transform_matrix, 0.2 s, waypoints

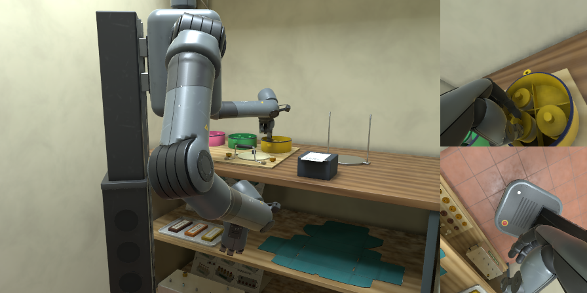R 190 -6 751, 14 92 -36, -29 -31 -91, 35, tips 17 21 124, 26 72 125, 6 73 124, -15 73 121. L 459 639 905, -1 -1 -100, -19 -98 1, 2, tips 16 -33 123, 25 -58 125, 6 -44 67, -13 -41 60. Base. Camera -7 -1023 1244, 14 97 -21, 99 -15 -1
right matrix: 0.947 -0.287 0.141 0.190 -0.230 -0.306 0.924 -0.006 -0.222 -0.908 -0.356 0.751; gripper: 0.035; thumb: 0.017 0.021 0.124; index: 0.026 0.072 0.125; middle: 0.006 0.073 0.124; ring: -0.015 0.073 0.121
left matrix: 0.981 -0.192 -0.006 0.459 -0.192 -0.981 -0.007 0.639 -0.004 0.008 -1.000 0.905; gripper: 0.002; thumb: 0.016 -0.033 0.123; index: 0.025 -0.058 0.125; middle: 0.006 -0.044 0.067; ring: -0.013 -0.041 0.060
base: 0.000 0.000 0.000

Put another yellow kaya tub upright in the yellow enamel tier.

left gripper: 0.004; thumb: 0.016 -0.031 0.123; index: 0.024 -0.060 0.125
